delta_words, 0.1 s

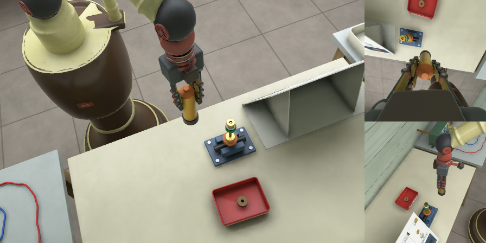R -65 705 468, -1 100 0, -84 -1 -54, 38. Camera 995, -10 87 49, 99 11 0

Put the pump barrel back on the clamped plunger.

R right 47 up 15 near 5 tipaway 0 close 8
